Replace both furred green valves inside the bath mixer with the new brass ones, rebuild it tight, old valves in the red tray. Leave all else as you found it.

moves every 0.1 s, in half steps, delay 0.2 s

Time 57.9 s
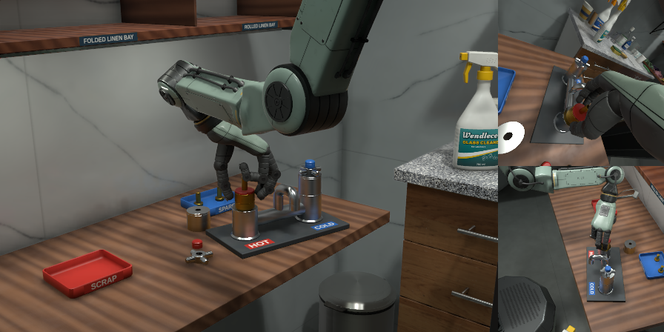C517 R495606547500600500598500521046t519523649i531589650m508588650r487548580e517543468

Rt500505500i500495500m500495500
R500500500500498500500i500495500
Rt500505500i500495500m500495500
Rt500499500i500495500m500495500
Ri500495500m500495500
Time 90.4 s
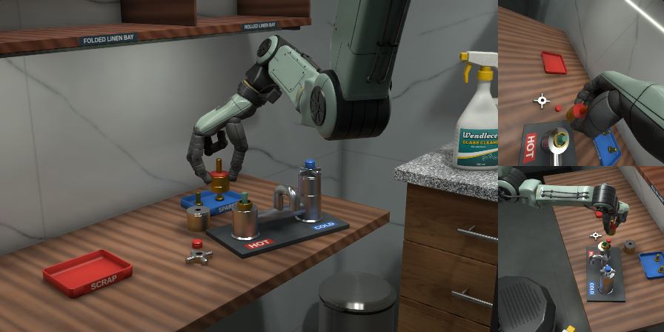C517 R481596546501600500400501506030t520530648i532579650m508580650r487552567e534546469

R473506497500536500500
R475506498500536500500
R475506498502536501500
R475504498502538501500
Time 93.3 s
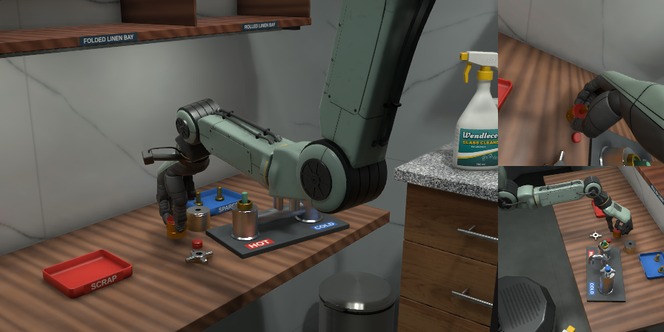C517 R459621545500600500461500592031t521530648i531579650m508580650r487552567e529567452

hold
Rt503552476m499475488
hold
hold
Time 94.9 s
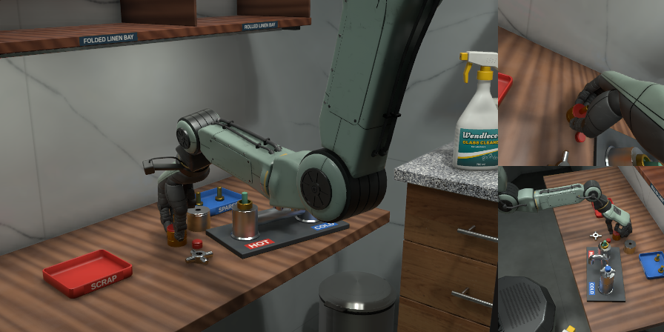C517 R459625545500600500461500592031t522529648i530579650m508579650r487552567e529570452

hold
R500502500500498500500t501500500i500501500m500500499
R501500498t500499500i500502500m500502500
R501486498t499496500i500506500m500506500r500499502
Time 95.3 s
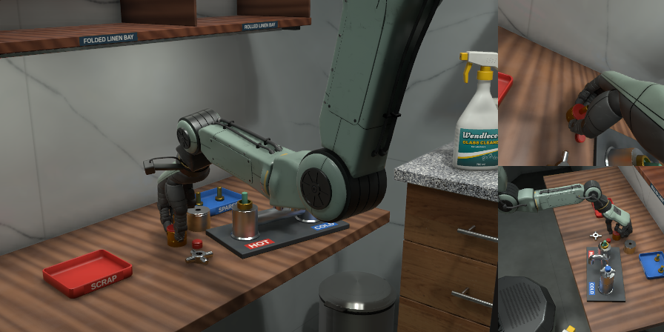C517 R459625545500600500460500592035t523526649i530581650m507581650r487552567e529570452

R500470500t498493499i500509499m500510499r500497507
R499454502t497496500i501507500m501507500r500497508
R500444500500502500500t498499500i501503500m501503500r500498508
R500448500t499502500i501499500r500499505
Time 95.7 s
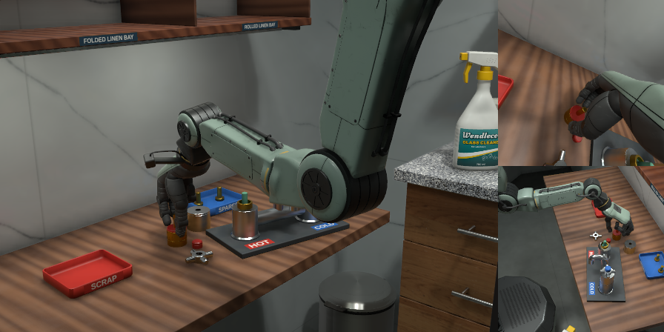C517 R459620545500600500459500591048t522522648i530589650m507588650r487550572e529570452

R498460499500502500500t499502500r500500504
R498476499i500499500r500500502
R499490502
hold
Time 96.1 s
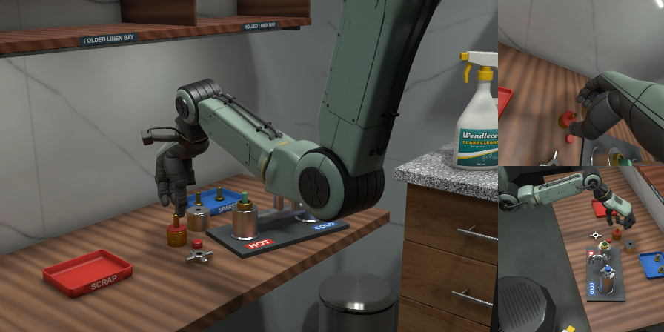C517 R459610545500600501461499592048t520523649i531589650m508590650r487549579e528570452

hold
hold
Rt500498501i499504501m500497499
Rt500488502i497515503m498481488
Rt500476501i494526501m498470469
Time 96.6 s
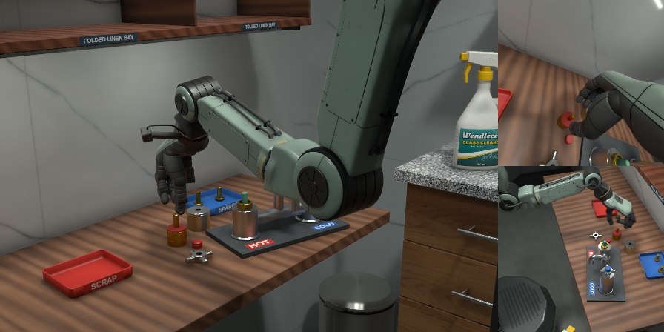C517 R459610545500600500461500592048t519523649i531589650m508590650r487549579e528569453

Rt500470499i492528498m500468452
Rt500476497i492520496m501483456
Ri496510497m500494473
Ri497503499m501498491
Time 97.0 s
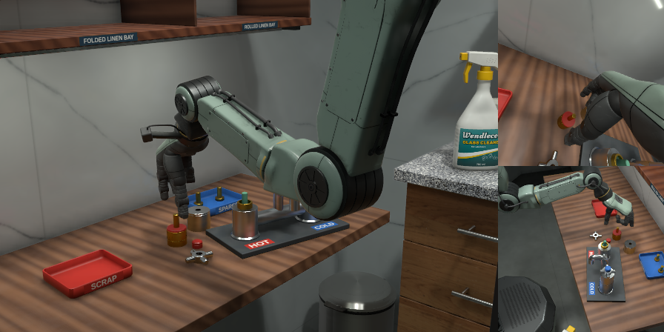C517 R459610545500600500461500592072t519495650i524619651m507554609r487549579e528569453

Rm500500496
hold
Ri500501500m500501498
hold
hold
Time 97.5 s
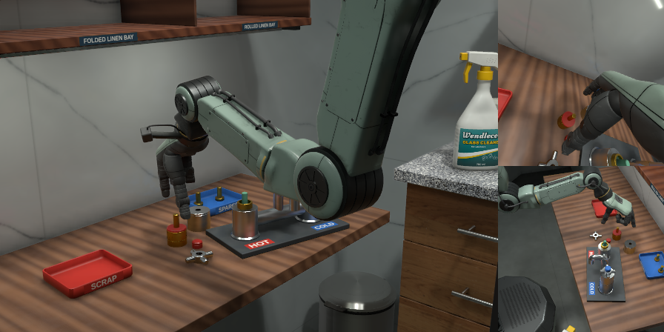C517 R459610545500600501461500592082t519487648i519625648m507552590r487549579e528569453

R516494501500496500500t500507501i500498501
R537486502500490500500t500510501i500495501
R557478504500486500500t500512501i500492501
R576472504500482500500t500511500i500491500
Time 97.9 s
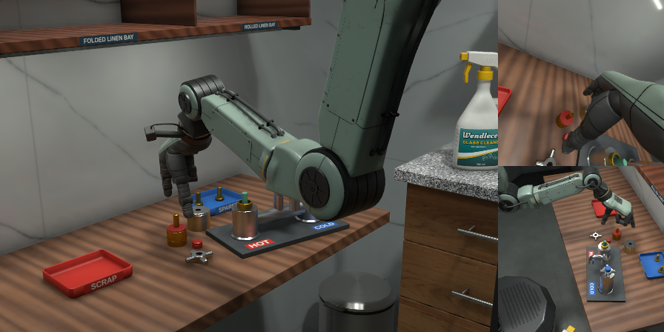C517 R461609545500600501458500591077t519491648i520623649m508553590r487549579e529570452

R585468505498478499500t500511500i500490500
R588468507498478499500t500511500i500490500
R586468508500480500500t500511500i500490500
R578470505500482500500t500511500i500490500
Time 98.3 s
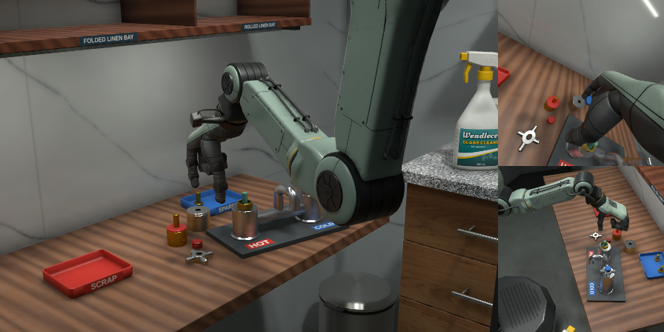C517 R478602546500600501445499584056t519506649i520610650m508553590r487549579e534571450

R560478503498484499500t500510500i500489500
R540486505498490499500t500509500i500489500
R518492502498496499500t500508500i500489500
R504498501t500509500i500489500
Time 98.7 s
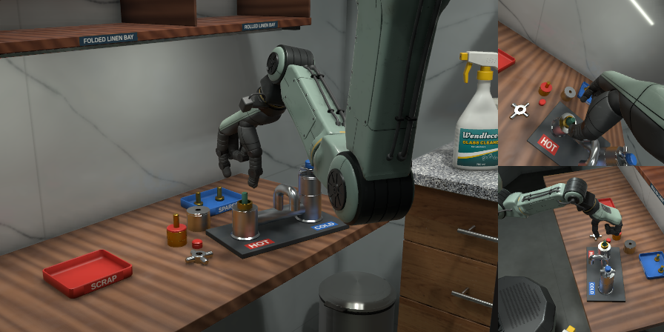C517 R494596547499600501435499576037t519519649i520597650m508553590r487549579e538571450

Rt500509500i500489500
Rt500499500i500499500
Rt501513497i501486497m500500498r500500499
Rt500501500i500498500m501500500r500500501
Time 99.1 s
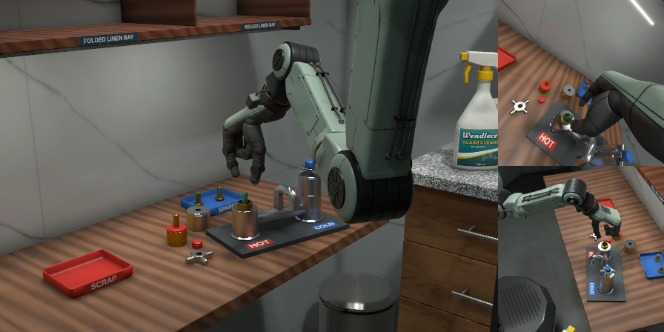C517 R495596547500600500434500575020t519529649i520584650m508552589r487549579e539571451

Rt500503500i500497500m500500501
Rt501508499i501493499m500500501r500500499
Rt500499500i500501500r500499500
Rt500504499i500497499r500500499
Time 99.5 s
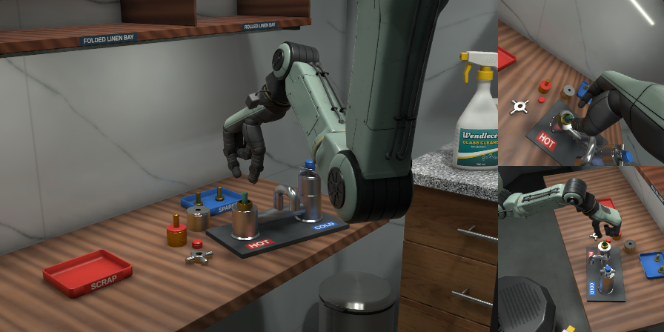C517 R495596548500600500434500575014t519532648i520579650m508552589r487548580e539571451

Rt499496501i499504501r500500501
hold
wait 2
R500516500
R500530500
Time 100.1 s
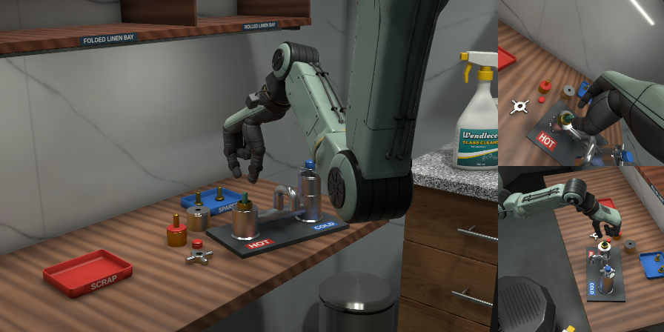C517 R495596548500600500434500575013t519534649i520578650m508552589r487548580e539571451

R499534497
R498534499
R500532500
R500526500
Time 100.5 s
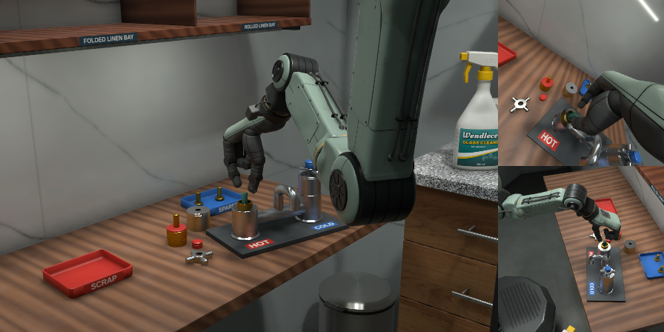C517 R495602547500600500434500575013t519534649i520578650m508552589r487548580e539571449

R500514500
hold
hold
Rt500503500i500499500
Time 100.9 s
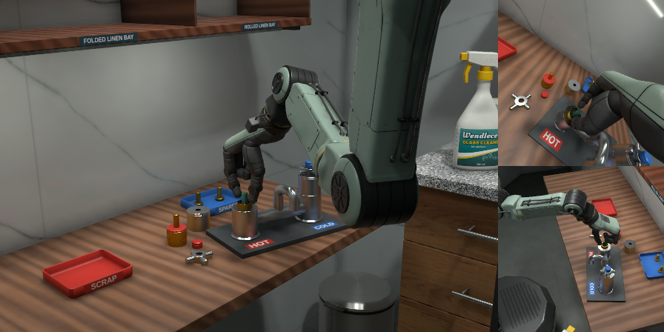C517 R495607547500600500434500575013t519534649i520578650m508552589r487548580e539571448

Rt500506500i500496500
hold
Rt500505500i500496500
Rt500504500i500496500
Rt500504500i501496500
Rt500502500i501496500
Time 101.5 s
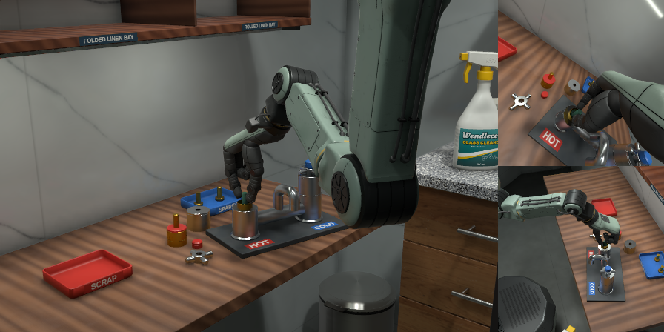C517 R495607547500600500434500575005t520539649i521575650m508552589r487548580e539571447

Rt500499500i501496500
R500500500i500496501
Rt500506498i500496498
Rt502519494i503484493m500500497r500500497
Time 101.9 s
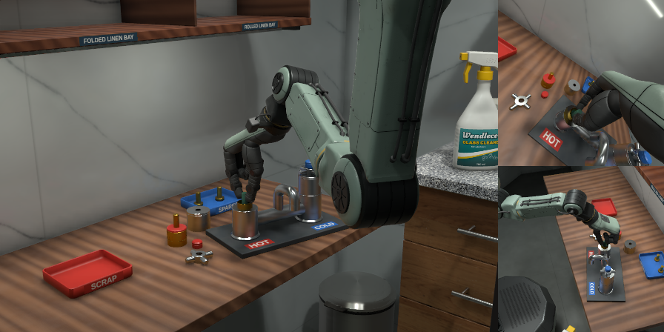C517 R495607547500600500434500575001t519541649i522570650m508552589r487548580e539571447

Rt503531488i505473487m500500496r500500496
Rt504533486i506470485
Rm500500496r500500496
Rm500500496
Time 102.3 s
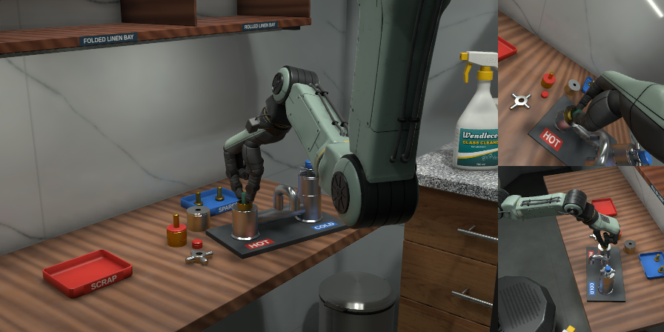C517 R495607547500600500434500575000t519543648i523568650m508552587r487548577e539571447

Rm500500496r500500497
Rm500500496r500501497
hold
Rm500500496r500501497
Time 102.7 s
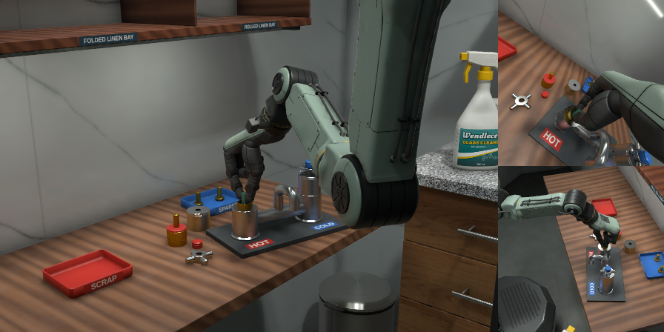C517 R495607547500600500434500575000t519544648i522568649m508553582r487548573e539571447

R500494500
R500488500t505531486m500501497r500501497
R499480502
R500476500
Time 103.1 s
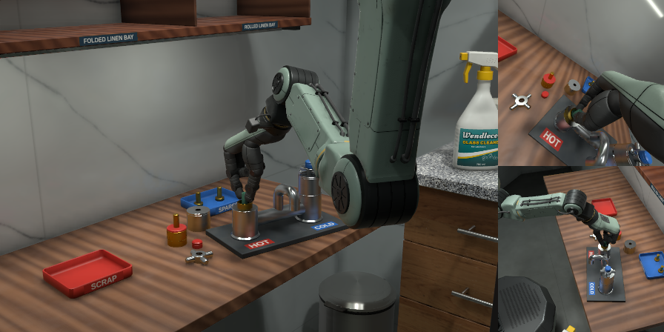C517 R495607547500600500434500575000t519544648i522568649m508553578r487550570e539571447

R500474500r500502499
R500472500
R500472500
hold
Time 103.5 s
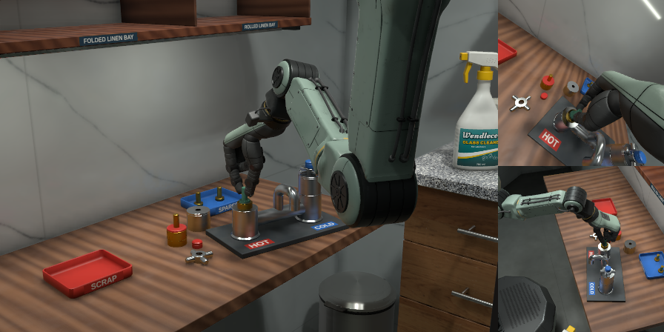C517 R495603547500600500434500575000t519544648i522568649m508554576r487551568e539571448

hold
hold
hold
Rt505525490i505476490
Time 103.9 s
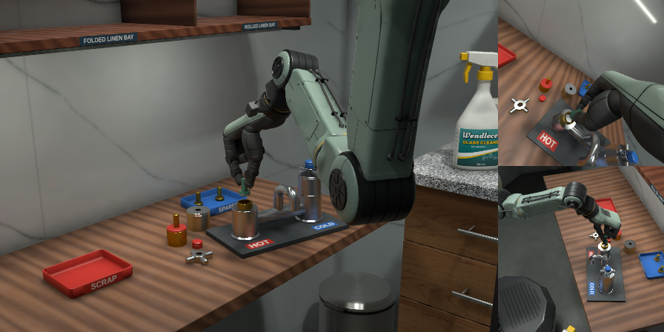C517 R495599548500600500434500575000t519545648i522569649m508554576r487552567e539571449

R500498500t504521492i503480492
Rt504518493i503483493
R500498500t504516494i503484494
Rt503515495i502486495
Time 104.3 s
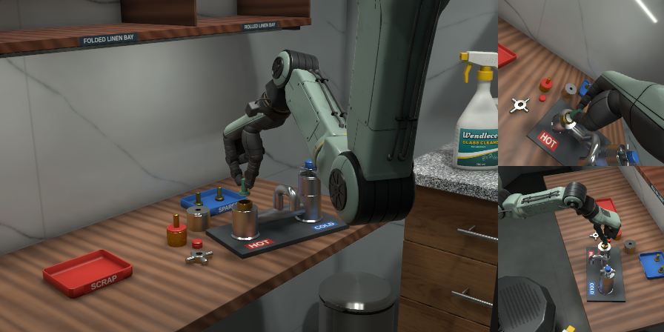C517 R495599548500600500434500575000t519545648i522569650m508554576r487552567e539571449

Rt502513496i502487496
R497500498t501512496i502488496
R483500489500502500500
R464500479501506498500t501511497
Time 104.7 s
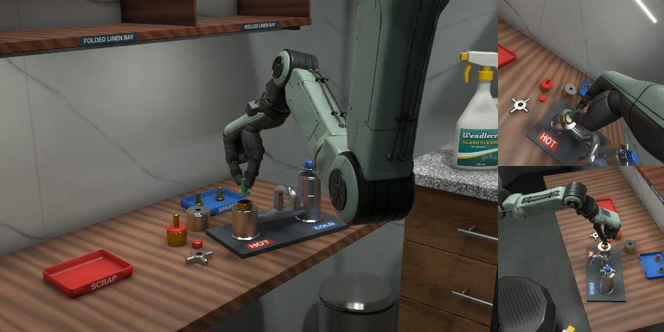C517 R495599547500600500434500575000t520544648i521570650m508554576r487552567e539571450

R439508465501510498500
R421514456500514500500
R413520450500516500500
R411524449502516501500
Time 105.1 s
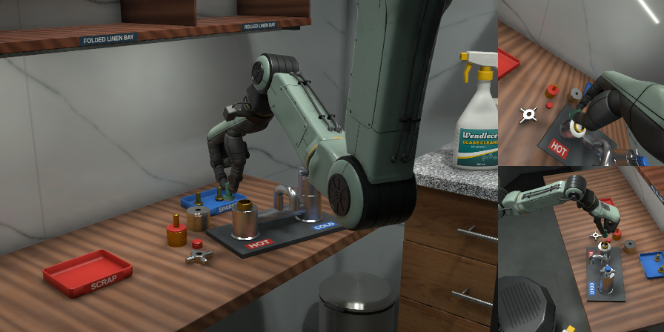C517 R485601542501600500439500579000t520544648i521570650m508554576r487552567e538571446

R411524449501516503500
R414524449499516502500
R412526448499516502500
R411526449499516502500
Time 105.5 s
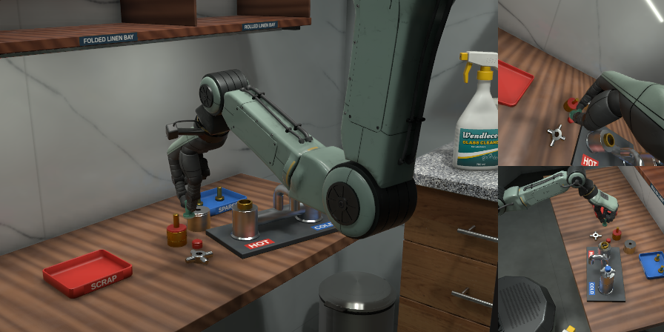C517 R465606530500600500450500586000t520544648i521570650m508554576r487552567e537572442

R411526449500516500500
R413526450500514500500
R415524451501514503500
R420522455499514502500
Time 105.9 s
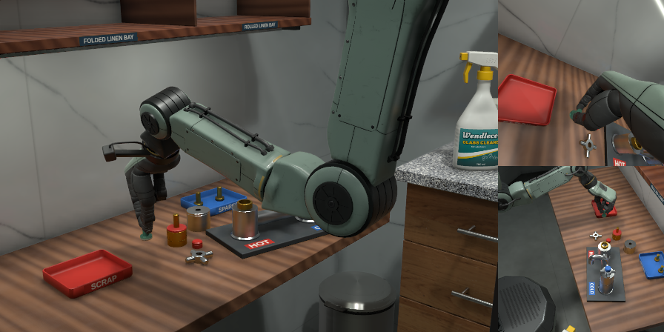C517 R445612519501600500461500592000t520544648i521570650m508554576r487552567e531571443

R439516465499512502500
R460510477499508502500t500511496i502488496
R480504487
R495500497
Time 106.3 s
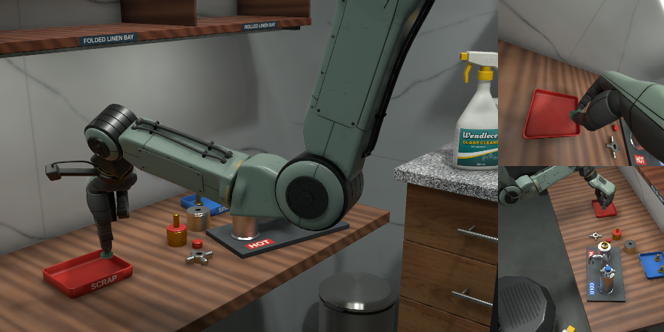C517 R430616510500600500470500595000t520544648i521570650m508554576r487552567e521569445

hold
hold
hold
hold
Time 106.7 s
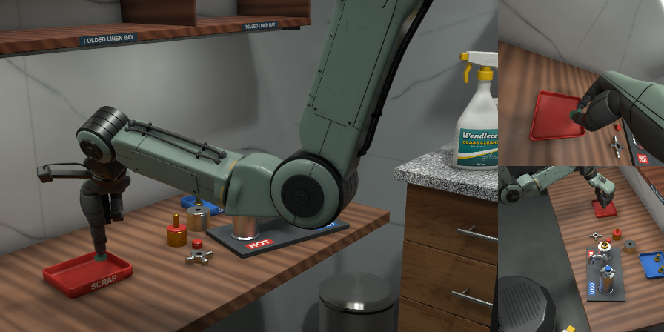C517 R428617509500600500471500596000t520544648i522570650m508554576r487552567e519569445

R500500500
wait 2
R500512500
R500524500
R500526500
R500522500
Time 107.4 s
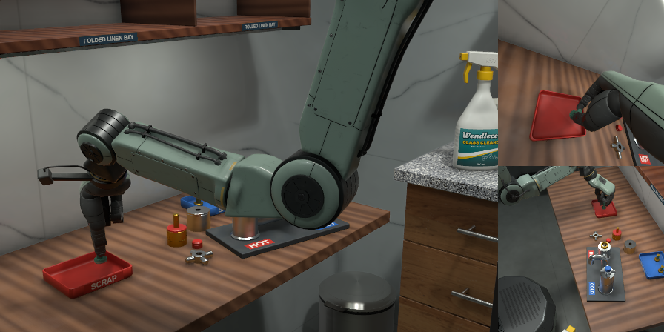C517 R428619509500600500471500596000t520544648i522570650m508554576r487552567e519569445

R502518501
R502512501
R500506500
hold
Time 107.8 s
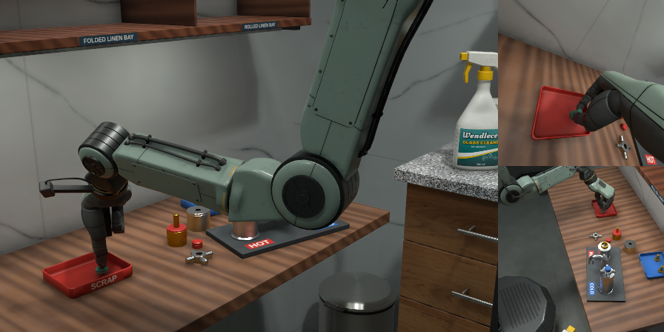C517 R428623509500600500471500596000t520544648i522570650m508554576r487552567e519569445

hold
Rt500508498i502491497
Rt500503499i501497499
R500500500500498500500t500499500i500501500
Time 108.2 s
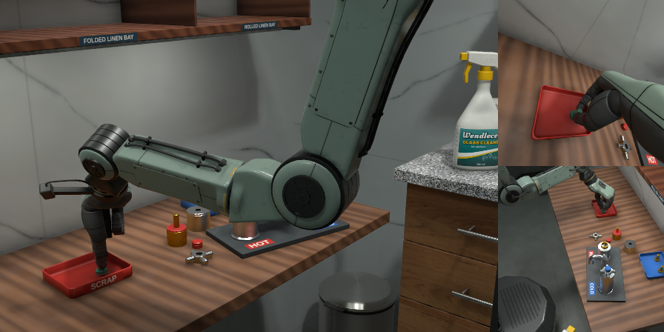C517 R428624509500600500471500596000t520544648i522570650m508554576r487552567e519569445

hold
Rt500499500i499501500
R500500500500498500500
Rt500497500i499503500
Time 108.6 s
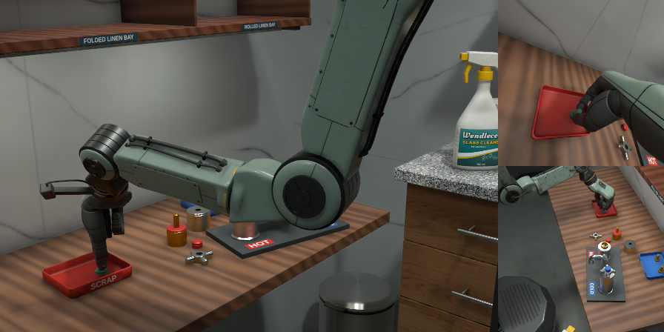C517 R428624509500600500470500595001t520542648i522571650m508554576r487552567e519569445

Rt500496500
Rt500497500i500503500m500500501r500500501
Rt500498500m500499506r500498505
Rm500499505r500499506
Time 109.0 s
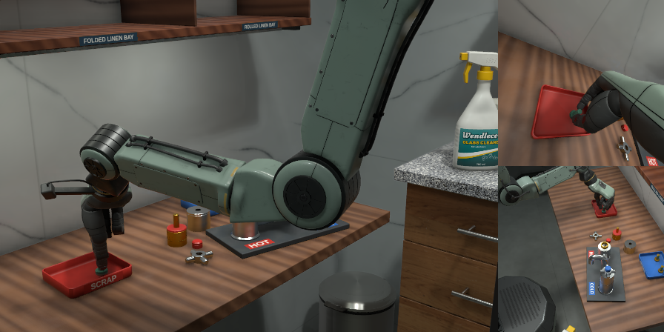C517 R428624509500600500469500595006t520539648i521574650m508554576r487552567e520569445

Rt500499500m500499509r500499506
Rt500499500r500499506
Rm500500506r500498505
Ri500501500r500498505
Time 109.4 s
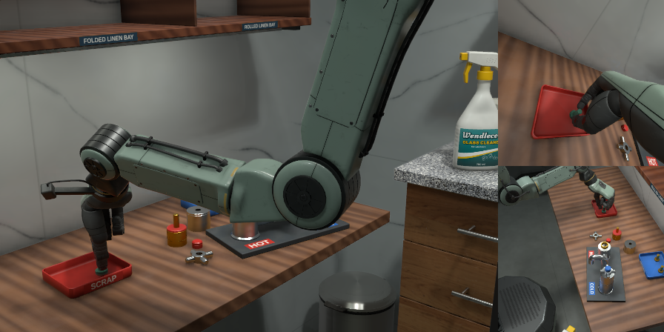C517 R428624509500600500469500595007t520538648i521575650m508552584r487551574e520569445

Rm500500503
hold
R500498500t500497501i499502500
R500482500t500496501i499503500
R502464504t500497500
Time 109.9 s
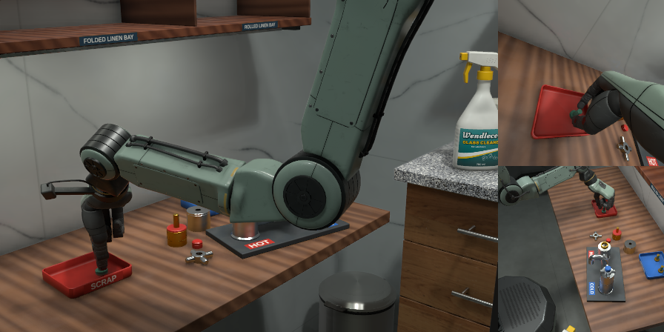C517 R428624509500600500469500595008t520537648i521576650m508552589r487548580e520569445

R508454517i500501500
R519454536500502500500
R532466561
R541482579500504500500
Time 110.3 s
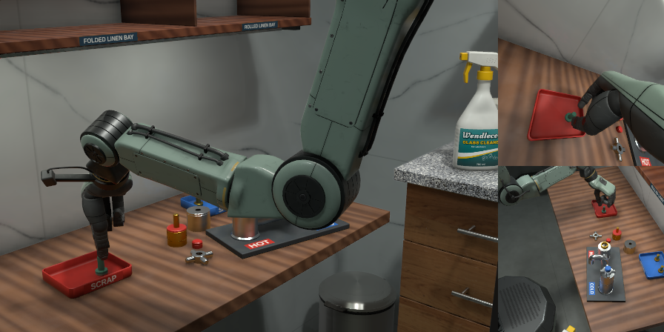C517 R429617511500600500469500595012t519534649i520579650m508552590r487548580e520569446

R545488589
R546490590501504498500
R546490590501504498500
R545492589
